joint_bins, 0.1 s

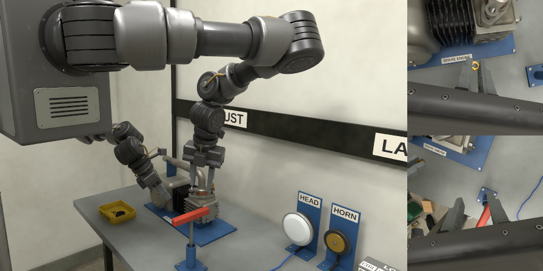R joints 93 32 -120 127 -54 -19 -28, 406 -173 236, 8 18 -98, 45 -88 -13, 40. L joints 41 19 -82 110 -46 -71 -72, 421 8 132, 50 -27 -82, -47 -88 0, 11. Torso joints 926. Camera -175 -733 561, 71 67 -22, 69 -72 1

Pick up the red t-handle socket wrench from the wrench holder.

128 127 128 129 126 128 136 93 124 123 142 128 105 126 138 1 128
